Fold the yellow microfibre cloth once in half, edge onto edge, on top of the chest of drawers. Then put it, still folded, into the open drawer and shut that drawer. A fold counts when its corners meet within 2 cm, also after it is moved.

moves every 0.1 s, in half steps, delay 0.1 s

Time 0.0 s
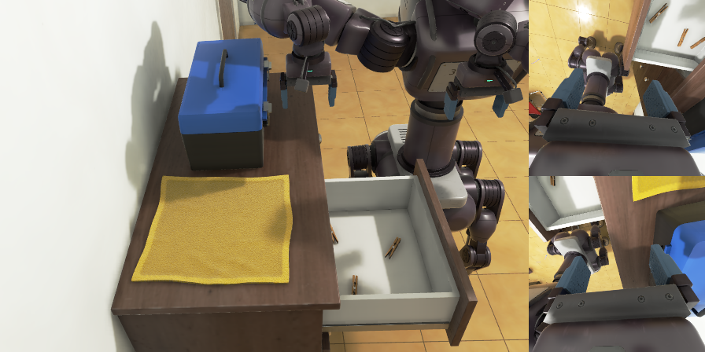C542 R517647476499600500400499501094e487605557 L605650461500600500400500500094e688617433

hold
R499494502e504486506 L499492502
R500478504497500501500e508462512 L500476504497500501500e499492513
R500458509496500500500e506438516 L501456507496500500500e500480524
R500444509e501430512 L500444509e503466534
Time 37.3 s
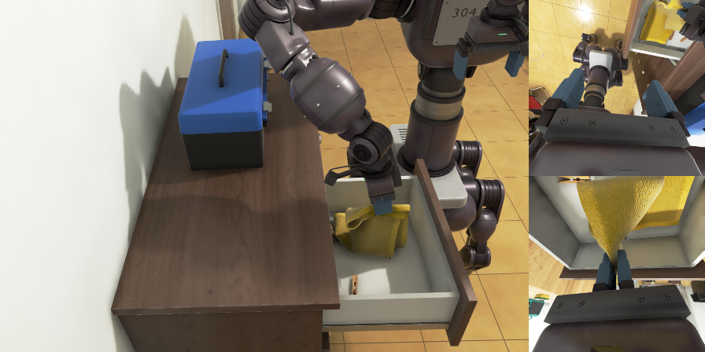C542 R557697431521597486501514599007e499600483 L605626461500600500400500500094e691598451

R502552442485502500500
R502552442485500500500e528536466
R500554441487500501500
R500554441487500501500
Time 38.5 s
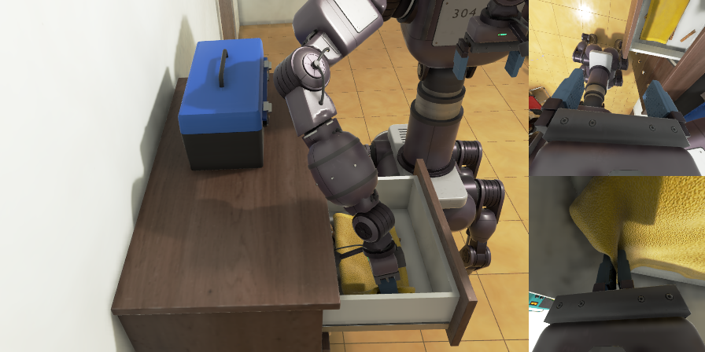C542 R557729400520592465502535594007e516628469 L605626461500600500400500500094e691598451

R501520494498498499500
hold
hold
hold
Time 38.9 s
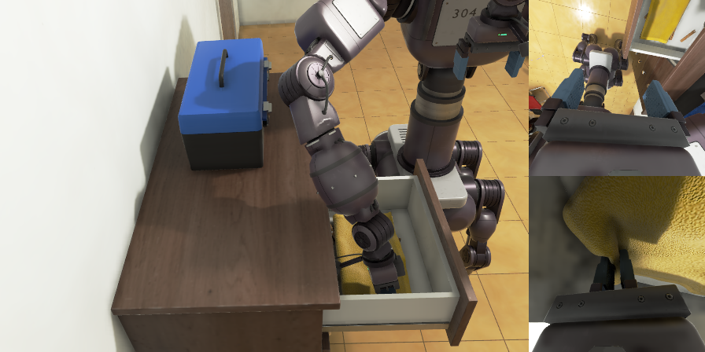C542 R557733399521591465501536593027e516630468 L605626461500600500400500500094e691598451

hold
R499498502
R499480508e494474499
R499458517
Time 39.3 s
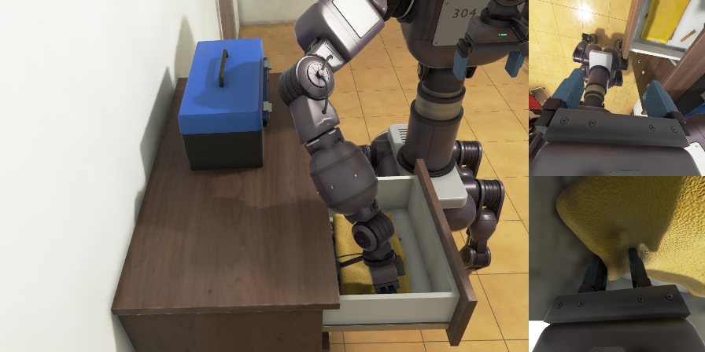C542 R557732399521591465501536593036e516628468 L605626461500600500400500500094e691598451

R502432525
R506420536502500501500
R512416542511498505500
R521422553520494509500
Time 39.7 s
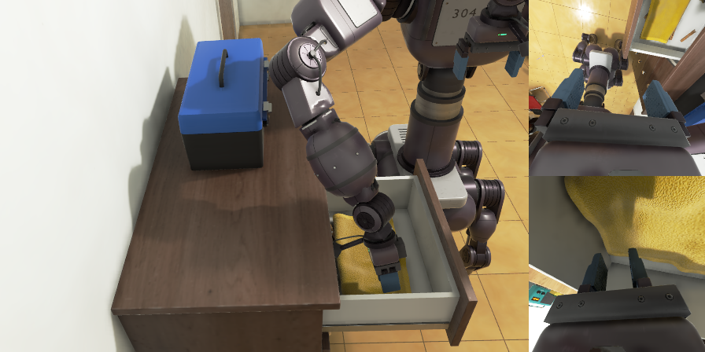C542 R558720404520591465501536593036e511618471 L605626461500600500400500500094e691598451

R529426559526490511500
R532430562530490511500
R534432563530490511500e509444500
R533436560530490511500
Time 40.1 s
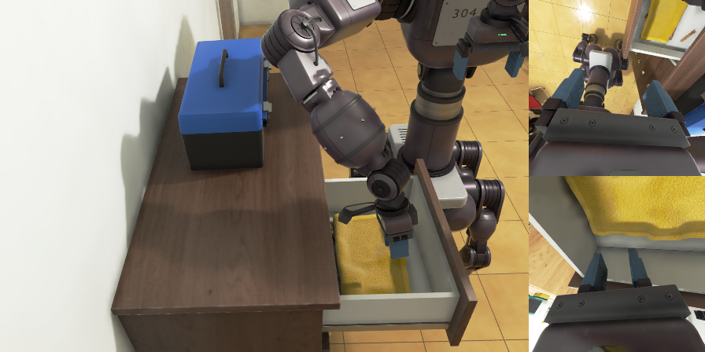C542 R564702417515598484493517598036e509602473 L605626461500600500400500500094e691598451

R527448547524492510500
R518464534516496507500
R510482517509498504500
hold
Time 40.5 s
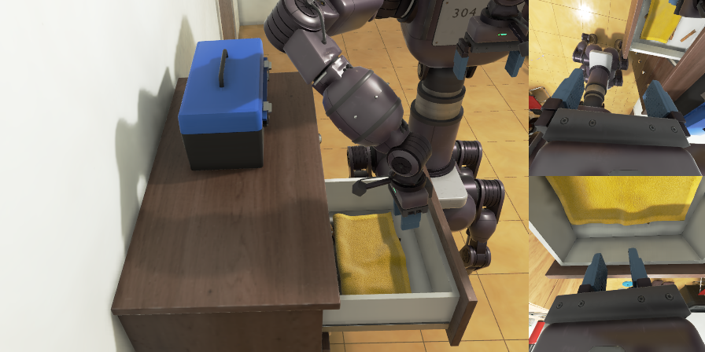C542 R569693426509600499488503599036e511597472 L605626461500600500400500500094e691598451

R502500501
hold
R504500502502498501494 L504500500
R523500503501498507500 L526500500e531476505
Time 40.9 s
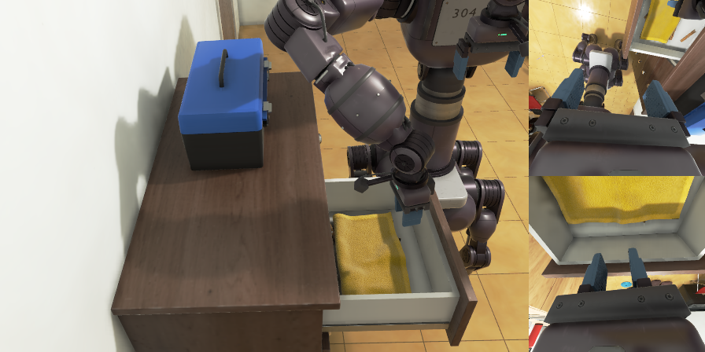C542 R569692426508600500487501599036e511597472 L606626461500600500400500500094e691598451

R545498507501498518483 L553500499e560470509
R571496512501498529500 L586498498e586484514
R588496514501498533488 L603502499e603502519
R594496515500498535500 L609502500500500500500
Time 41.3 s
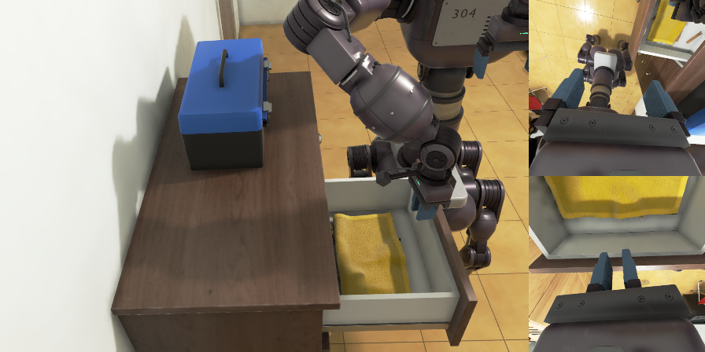C542 R582692428491600501486498599007e526594463 L621626461500600500400500500094e707594454

R594498515499496537493 L605502500
R590506513501496533500 L583500499
R589518511501498527500e624516467 L560500498
R583538506500500515500 L529500499
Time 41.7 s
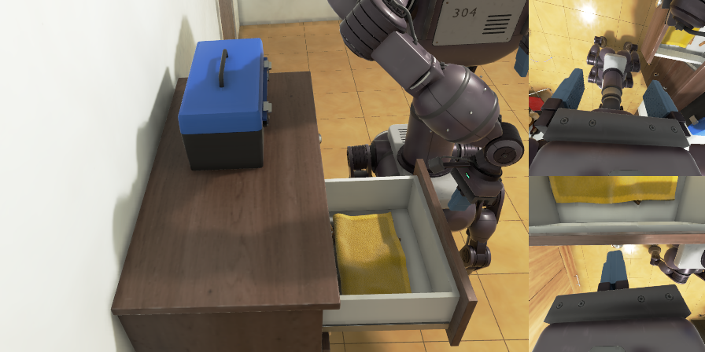C542 R602693431468595501485494599000e553596454 L639626460499600500400499500094e725596459

R575558502 L509500500
R554576502 L500500500
R535584500
R515588500
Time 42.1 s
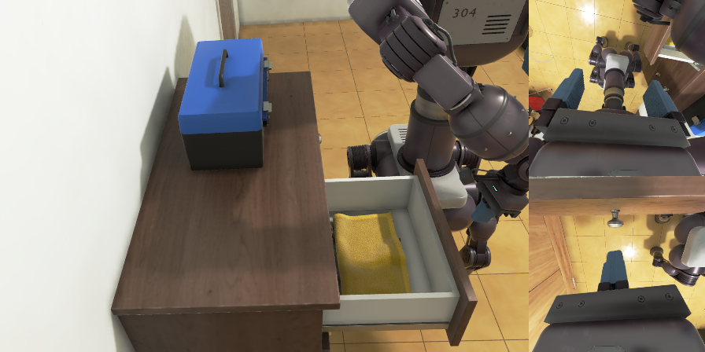C542 R614708432465594501485494599000e567608451 L641626460500600500400500500094e727596460

R503586499
R489574500
R480556500
R469532502
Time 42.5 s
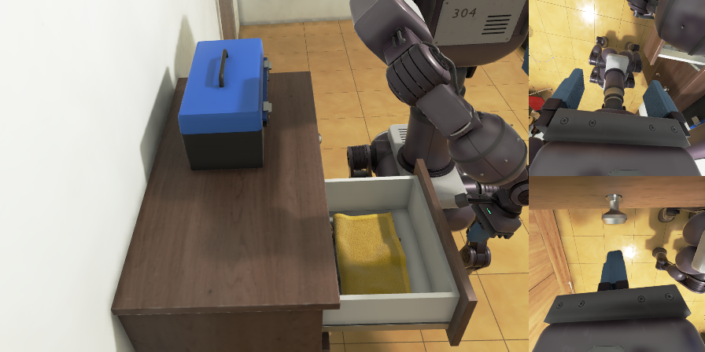C542 R613723432466594501485494599000e569620451 L640626460500600500400500500094e727596460

R459512499e476496500
R454502500e470486500
R452500501e465486500
R438500501
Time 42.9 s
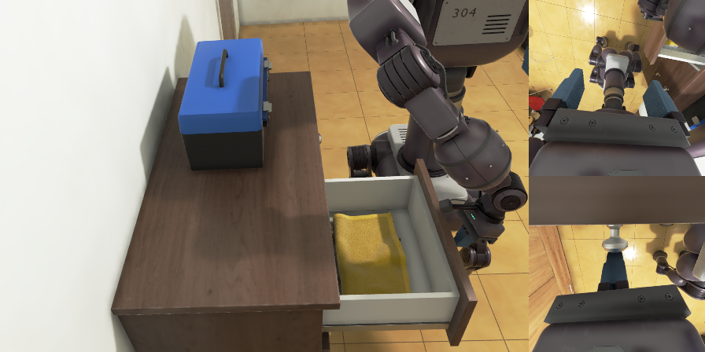C542 R606725432467595500484495599000e564619451 L641626460500600500400500500094e727596460

R408502501
R393502501
R393502501
R394502502
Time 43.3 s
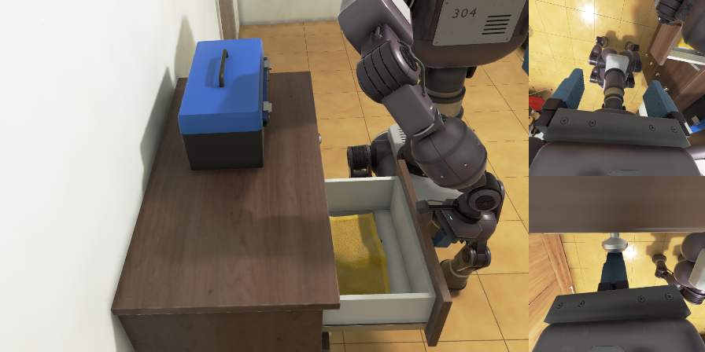C542 R590725432468595500485495599000e551616452 L641626460500600500400500500094e727596460

R393502501
R390502502
R390502502
R393502501e427496527
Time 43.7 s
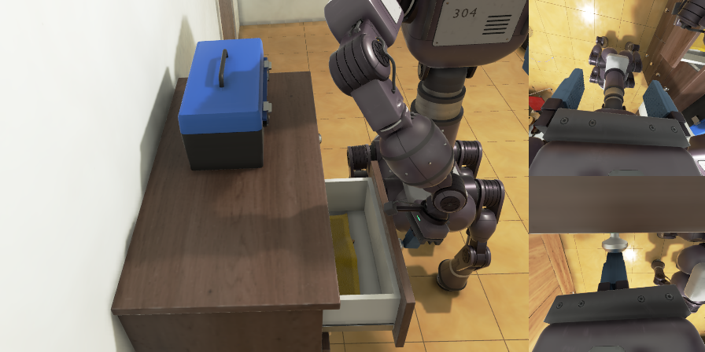C542 R572725432468595500485495599000e538613456 L641626460500600500400500500094e727596460

R393502501e424500530
R391502500
R393502501
R403502501
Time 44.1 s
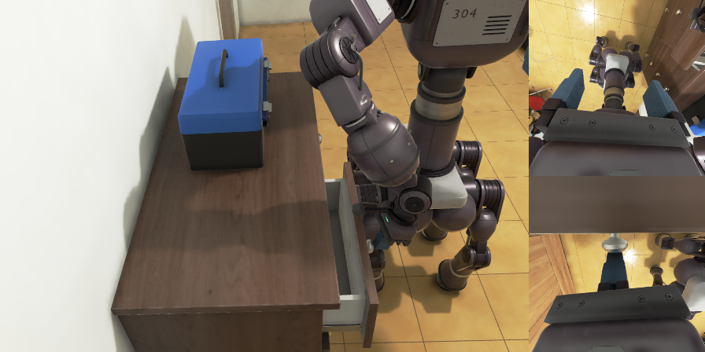C542 R554725432468595500485495599000e525612462 L641626460500600500400500500094e727596460

R417502501e452500529
R435502500500500504500e455510528
R443502501
R447502501
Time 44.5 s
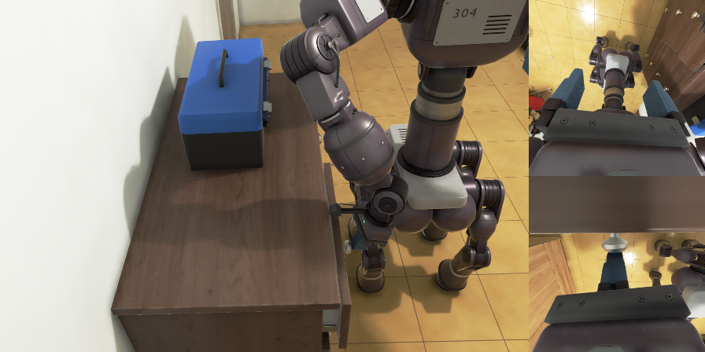C542 R543725432468595500484495599000e517613467 L641626460500600500400500500094e727596460

R445502500
R447502501
R450502500
R461502500
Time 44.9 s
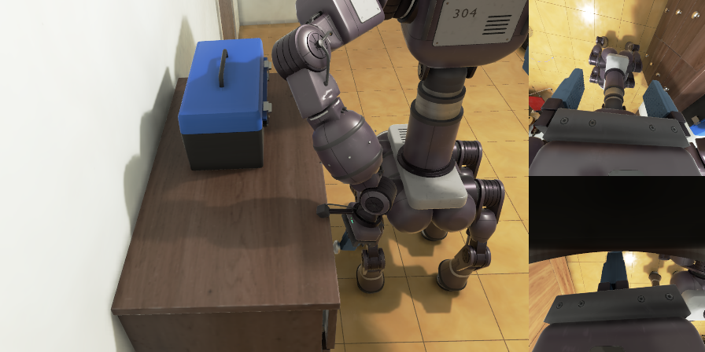C542 R537725432468595500485495599000e513613469 L641626460500600500400500500094e727596460

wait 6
L496500500
hold
hold
hold
R498498499
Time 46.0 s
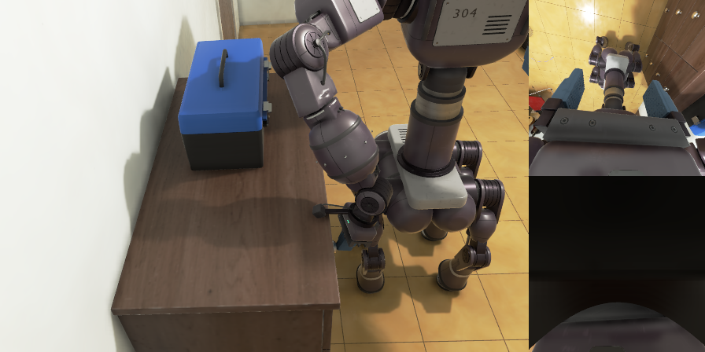C542 R536725432468595500485495599000e513613469 L641626460500600500400500500094e726596460

R520494500500500504510
R551482498
R574472500499500502540
R577460499499500502540
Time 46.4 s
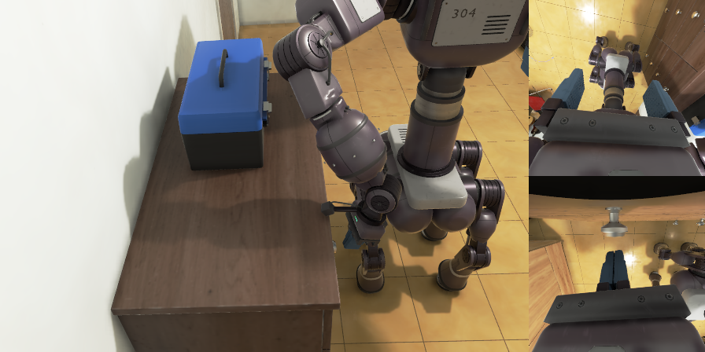C542 R544722432466594500485495599015e517612467 L640626460500600500400500500094e726596460

R570452500502500501540 L498500499
R566448498502500501540e531468483
R561450501500500500540e531468485
R550460500500500500536
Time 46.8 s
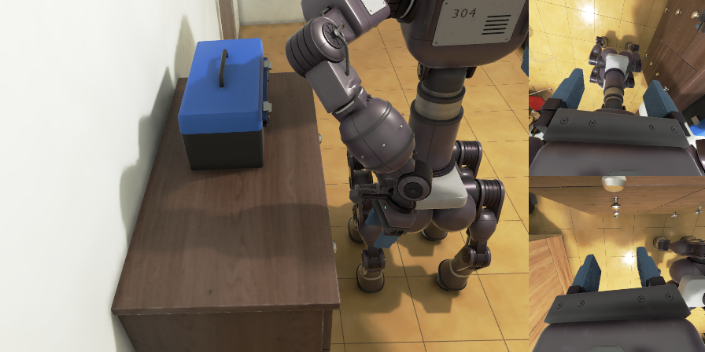C542 R559711432466594500485494599072e523606463 L640626460500600500400500500094e726596460

R533472499 L500500500
R516488498
R504496500
hold
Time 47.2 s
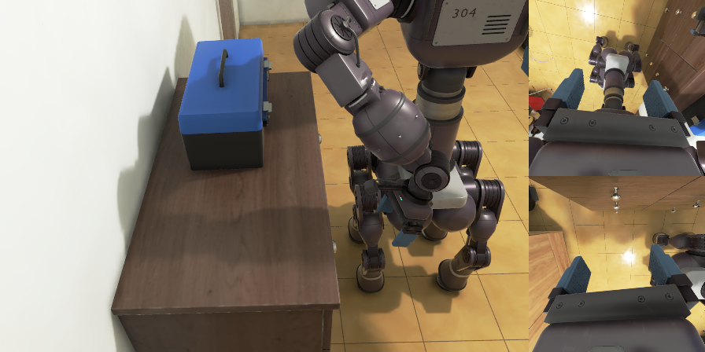C542 R563708432466594501485494599094e525604462 L640626460500600500400500500094e726596460

hold
R500500500
hold
hold
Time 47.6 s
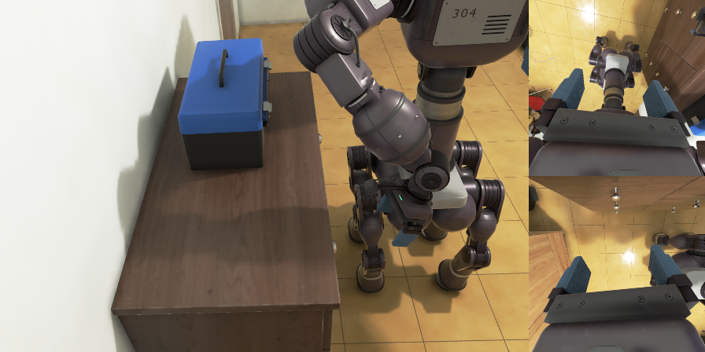C542 R563708432466594501485494599094e525604462 L640626460500600500400500500094e726596460

hold
hold
hold
hold
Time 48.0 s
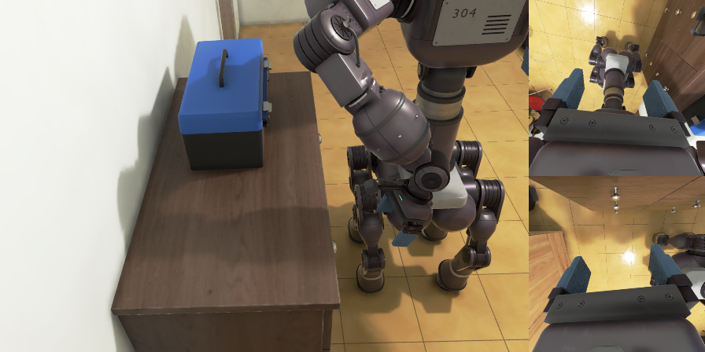C542 R563708432466594501485494599094e525604462 L640626460500600500400500500094e726596460

done
